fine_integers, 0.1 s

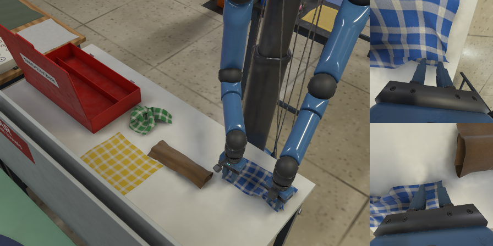R 439 -212 24, 0 0 -100, -59 -81 0, 30. L 558 -50 25, 0 0 -100, 74 67 0, 28. Base. Camera 1374 -416 1305, -69 1 -72, -1 100 3
43928,-21185,2376,29850,-9751,7,2988,55803,-4972,2479,12713,28694,-19,2835,0,0,0

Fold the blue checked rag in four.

43929,-21176,2283,29850,-9753,11,2988,55791,-4964,2378,12737,28595,-82,2835,-13,-10,-2
